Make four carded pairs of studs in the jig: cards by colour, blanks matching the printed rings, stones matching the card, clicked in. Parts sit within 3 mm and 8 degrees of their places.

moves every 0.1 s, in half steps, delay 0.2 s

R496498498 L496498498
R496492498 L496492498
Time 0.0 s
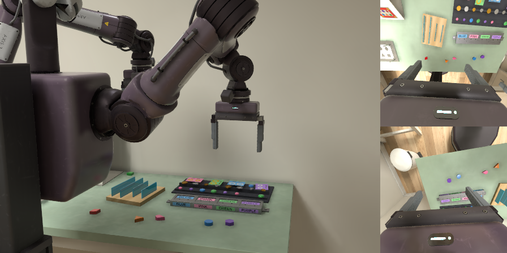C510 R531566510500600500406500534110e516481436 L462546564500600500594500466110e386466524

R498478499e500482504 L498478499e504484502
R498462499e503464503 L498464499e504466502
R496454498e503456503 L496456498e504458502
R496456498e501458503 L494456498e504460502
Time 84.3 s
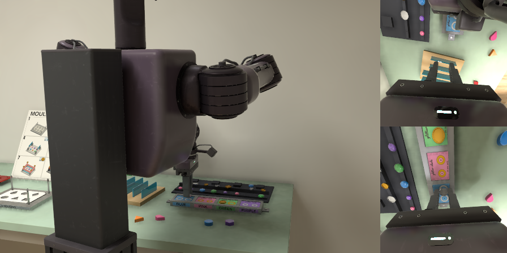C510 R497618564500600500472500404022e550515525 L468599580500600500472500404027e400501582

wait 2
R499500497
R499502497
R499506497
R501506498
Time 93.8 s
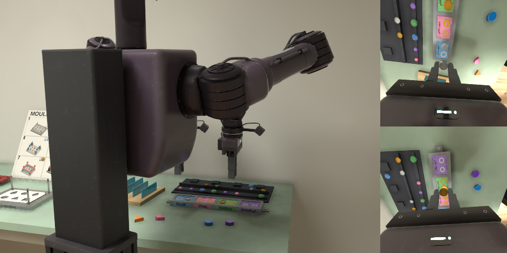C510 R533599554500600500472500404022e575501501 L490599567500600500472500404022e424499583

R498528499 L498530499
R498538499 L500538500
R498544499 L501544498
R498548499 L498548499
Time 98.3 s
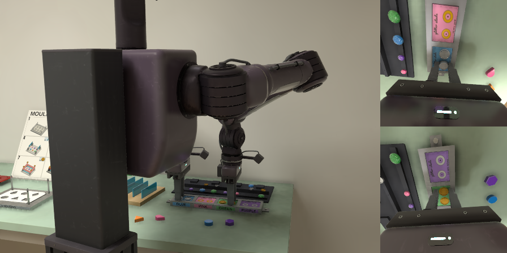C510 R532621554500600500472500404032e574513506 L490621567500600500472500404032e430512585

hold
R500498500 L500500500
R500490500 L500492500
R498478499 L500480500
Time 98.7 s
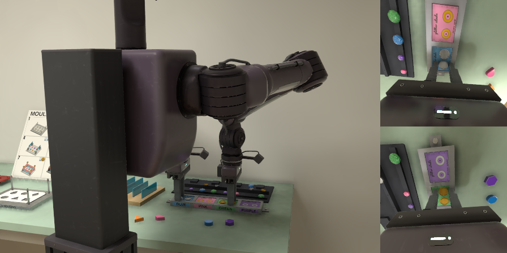C510 R532621554500600500472500404027e574513506 L490621566500600500472500404027e430512585

R499462497 L500462500
R501452503 L503450503
R514446523 L517448522
R530450546500502500500e488472508 L536450548500502500500e515470491
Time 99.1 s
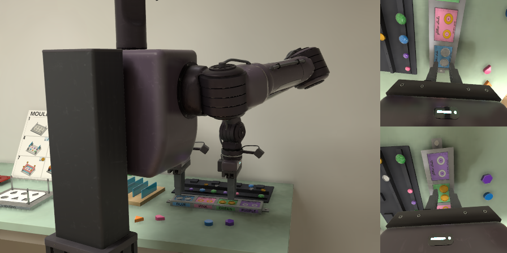C510 R533615555500600500472500404027e575511505 L490615567500600500472500404027e429510585

R549460573500504500500e478478521 L555460576500504500500e533476488
R561474591500504500500e468492534 L569472593500504500500e551490487
R564486595500504500500 L573486599500504500500e565502485
R559494586501504498500 L565494591500504500500
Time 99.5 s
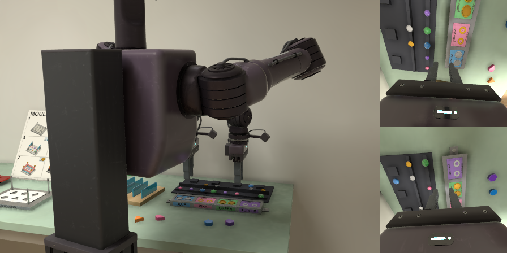C510 R543605570500600500470500405027e571505508 L502605583500600500470500405027e435503583

R542498564 L548496566
R525498539 L528498540503502499500
R508496517 L513498516
hold
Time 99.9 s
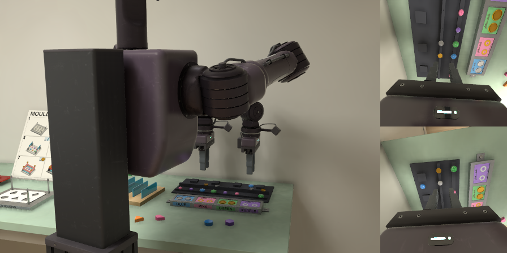C510 R553605585500600500469500405027e563507516 L513605599500600500468500405027e446505580

R499500497500502500500
L498500499
hold
hold
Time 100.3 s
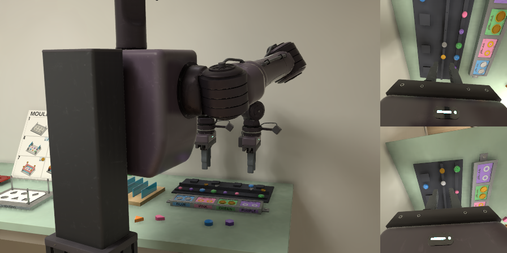C510 R553605586500600500468500405027e562508516 L514604599500600500468500405027e447505579

hold
R498498495
hold
hold
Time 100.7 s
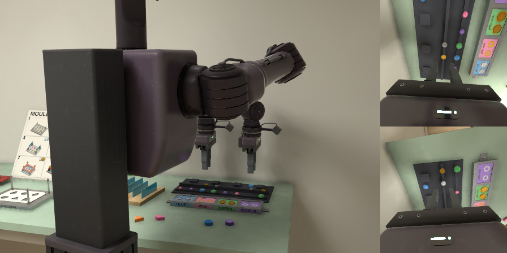C510 R553605586500600500468500405027e563508516 L514605599500600500468500405027e447506579

hold
R499508497 L498508499
R499520497 L498520499
R499534497 L497534497
R499544497 L497546497
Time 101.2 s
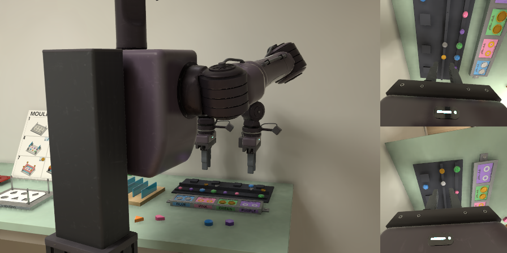C510 R553606585500600500468500405027e562509516 L514606599500600500468500405027e447507580

R499548497 L498550499
R498546499 L498546499
R499536497 L499534497
R497524497 L497524497
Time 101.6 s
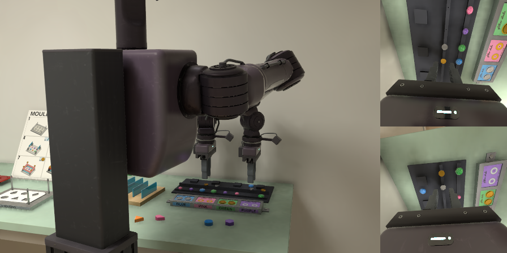C510 R553616586500600499468499405027e561515518 L514616599500600500468500405027e449513580

R497510497 L497512497
R499502497
hold
hold
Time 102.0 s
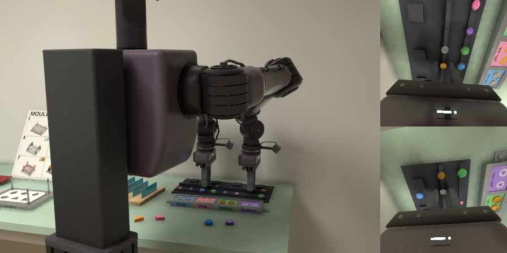C510 R553621586500600500468500405027e561518519 L514621599500600500468500405027e450516580

hold
R500498500
L498498499
R499498497500500500486 L498498499500500500486
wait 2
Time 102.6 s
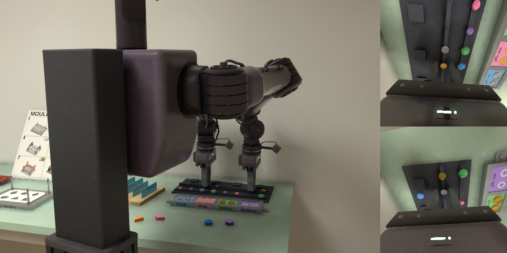C510 R553621586500600500468500405027e561518519 L514621599500600500468500405027e450516580

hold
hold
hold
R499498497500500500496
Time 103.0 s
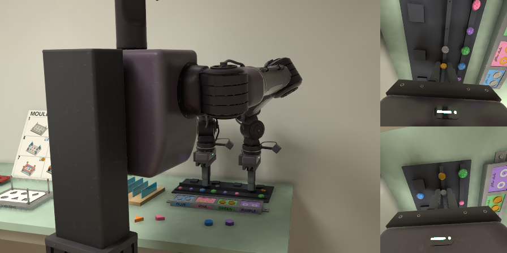C510 R553621586500600500468500405016e561518519 L514621599500600500468500405016e450516580

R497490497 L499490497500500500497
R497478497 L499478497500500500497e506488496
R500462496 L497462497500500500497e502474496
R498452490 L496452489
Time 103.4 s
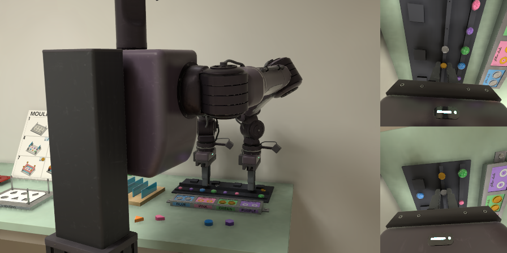C510 R553620586500600500468500405016e561516518 L514620599500600500468500405016e450514580

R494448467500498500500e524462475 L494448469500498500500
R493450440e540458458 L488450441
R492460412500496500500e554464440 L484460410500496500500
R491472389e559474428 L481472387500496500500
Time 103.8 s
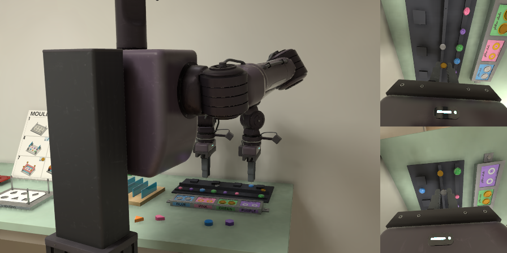C510 R553610581500600500469500405017e568508512 L513610595500600500468500405016e445506580

R491486385500496500500e554484425 L481486383500496500500
R489496393e544494432 L481496392
R491500420497498501500e529500452 L486500420497498501500
R495500450497498501500e513500475 L491500450497498501500
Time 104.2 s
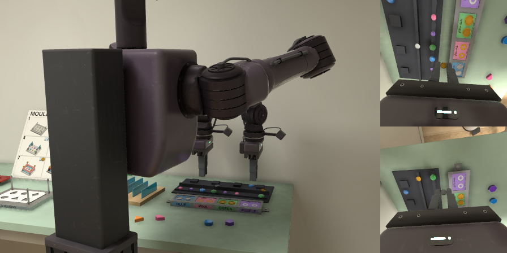C510 R551604561500600501471501404016e578504498 L510604574500600501471501404016e442504581

R497502477 L493500475
hold
hold
hold
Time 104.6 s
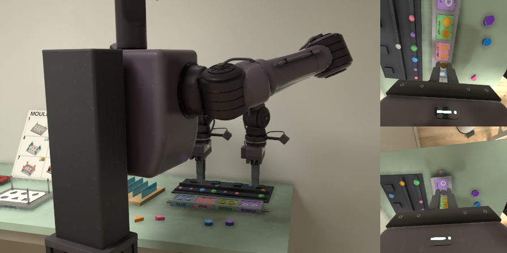C510 R550605549500600500472500404016e582503490 L508604561500600500472500404016e443504581

hold
L498500499
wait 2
R497498501
hold
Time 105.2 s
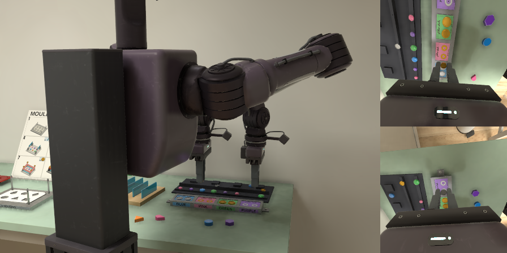C510 R550605549500600500472500404016e582503490 L508605561500600500472500404016e443504581

hold
hold
R498506499 L498506499
R498516499 L498516499
R498528499 L498528499
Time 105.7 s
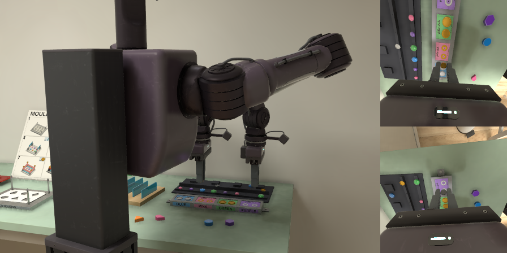C510 R550605549500600500472500404016e582503491 L508605561500600500472500404016e443505581

R498536499 L498536499
R498538499 L499540497
R497536497 L499536497
R499530497 L496528498
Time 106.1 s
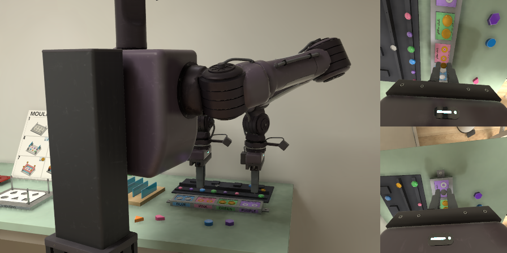C510 R550612549500600500472500404016e582508493 L508612562500600500472499404016e445510581

R498520499 L496520498
R496508498
R496502498 L498502499
hold
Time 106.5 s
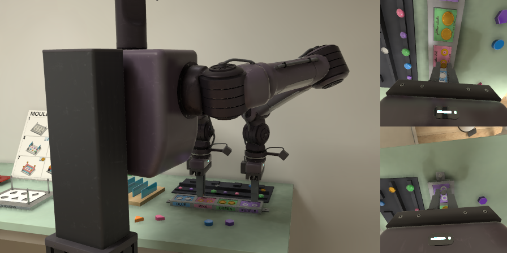C510 R550618549500600500472500404016e582510494 L508618561500600499472499404016e446513581

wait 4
L496498500
hold
hold
hold
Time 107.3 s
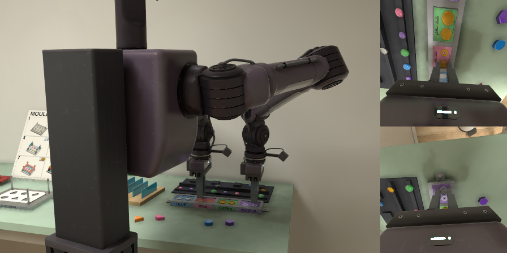C510 R550618549500600500472500404016e582510494 L508618561500600500472499404016e446513581

R498500499 L498500499
R498502499 L498504499
R498506499 L498506499
R498506499 L498506499
L498504499
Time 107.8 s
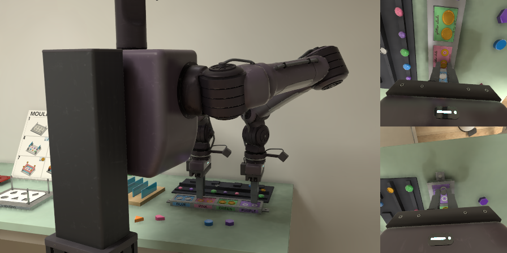C510 R550619549500600500472500404016e582511494 L508619562500600500472500404016e446513581

R499500497
hold
hold
R498504499 L499506497
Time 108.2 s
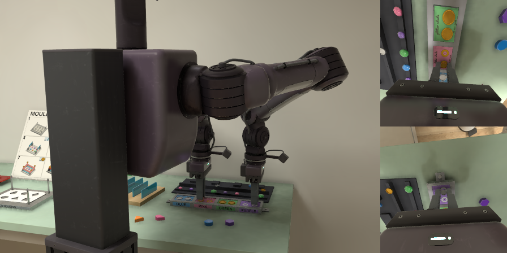C510 R550620549500600500472500404016e582511494 L508619562500600500472500404016e446514581

R498510499501500498510 L498512499501498498505
R498508499501500498505 L498508499
L498500499500500500500
hold
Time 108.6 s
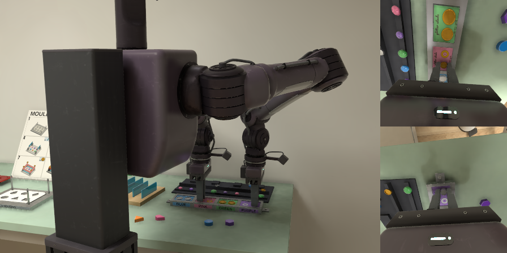C510 R551621549501600500472500404016e582512495 L508621562500600500473500404020e446515581

hold
R498490499 L498488495
R498478499500500500505 L497476497500500500505
R498462499 L497462501e496476498
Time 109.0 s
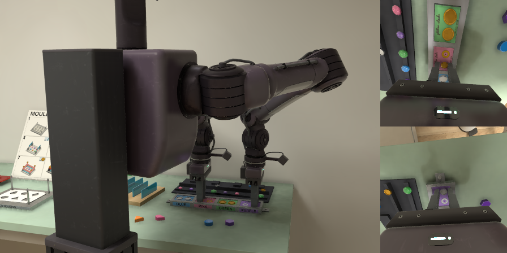C510 R550621549501600500472500404021e582512495 L508620561500600500472500404021e446514581

R499450506 L500454504e494468498
R507446525e491472507 L510448526500502500500
R518450549500502500500e482474523 L522450551
R528462577e471486542 L535460580500504500500
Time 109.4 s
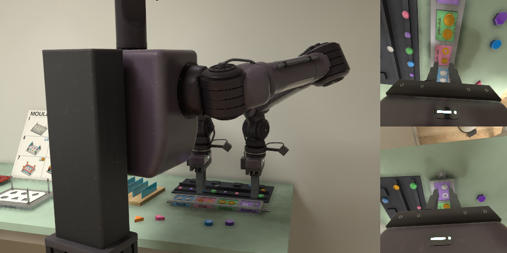C510 R551611552500600500472501404026e582507493 L509611564500600500472500404025e445508581

R534474597500504500500e460496559 L544474600
R536484603500504500500 L546486605500504500500
R534494593500504500500 L541494596
R525498568 L531496570501504498500
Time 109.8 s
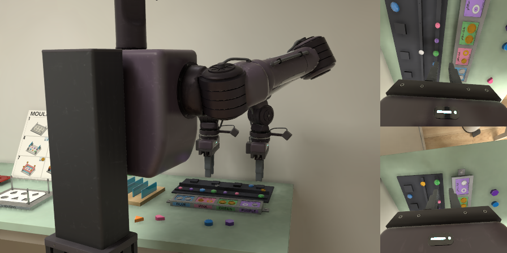C510 R559605572500600500470500405026e574505504 L518605585499600500469500405025e450505578

R515496541501502498500 L519496543
R506496518 L507498518
hold
hold
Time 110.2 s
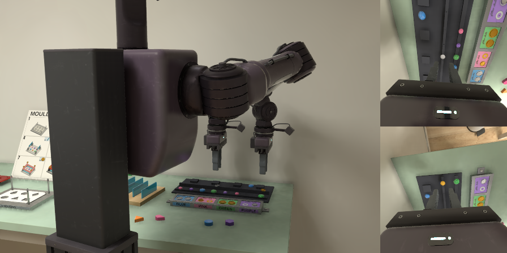C510 R563604583500600500468500405026e567507512 L524604596500600500468500405025e455507576

hold
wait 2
R499508497 L496508498
R499520497 L496520498
R499534497 L496534498
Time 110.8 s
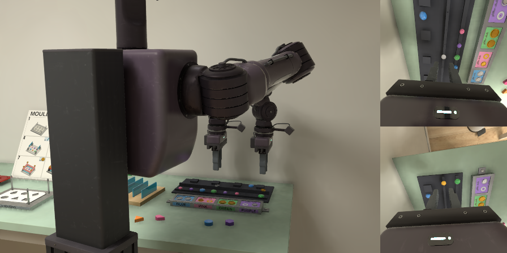C510 R563605583500600500468500405026e567508512 L524605596500600500468500405025e456508576

R499544497 L498544499
R499548497 L498548499
R498544499 L496546498
R499536497 L496536498
